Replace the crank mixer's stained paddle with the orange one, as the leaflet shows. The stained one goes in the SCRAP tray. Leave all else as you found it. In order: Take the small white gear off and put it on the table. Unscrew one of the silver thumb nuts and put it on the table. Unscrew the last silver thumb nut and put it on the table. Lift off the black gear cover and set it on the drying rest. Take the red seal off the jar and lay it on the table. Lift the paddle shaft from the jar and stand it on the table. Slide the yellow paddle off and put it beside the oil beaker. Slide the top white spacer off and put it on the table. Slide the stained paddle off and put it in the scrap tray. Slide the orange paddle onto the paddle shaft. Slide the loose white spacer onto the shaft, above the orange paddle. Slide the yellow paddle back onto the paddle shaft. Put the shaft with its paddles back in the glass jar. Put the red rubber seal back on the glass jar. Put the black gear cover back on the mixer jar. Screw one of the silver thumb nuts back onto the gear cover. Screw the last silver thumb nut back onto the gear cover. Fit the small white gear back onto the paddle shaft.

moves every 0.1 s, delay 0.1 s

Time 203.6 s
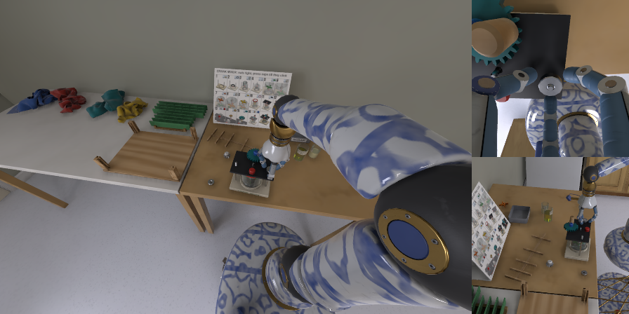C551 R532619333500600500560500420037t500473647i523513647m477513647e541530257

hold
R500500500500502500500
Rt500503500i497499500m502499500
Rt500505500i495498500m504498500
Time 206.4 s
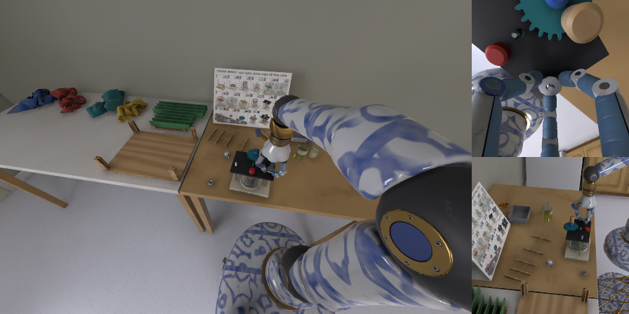C551 R532619333500600500595500530023t500481646i516510646m482510646e541530256

R500498500500445500500
R500498500500445500500
R500498500500446500500
R500499500500446500500
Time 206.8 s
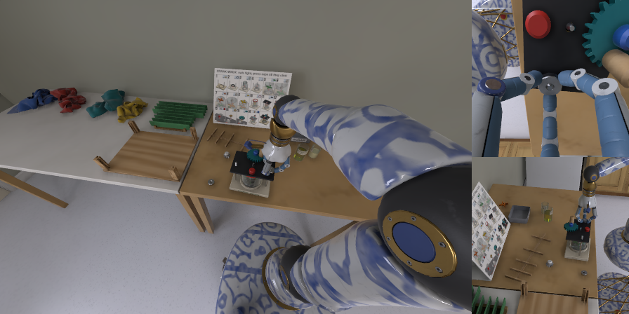C551 R532619333500600500544500590023t500481646i516510646m482510646e541530257

R500498500500446500500
R500498500500445499500
R500499501500445499500
R500498501500446500500
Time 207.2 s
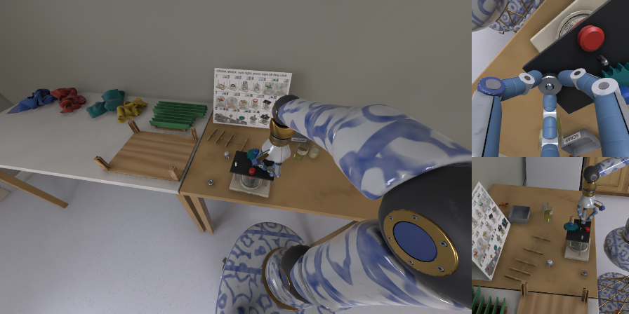C551 R532619333500600500465500594023t500481646i516510646m482509646e542530257

R500498501500446500500
R500499500501445500500
R500499500501445500500
R500498501500446500500
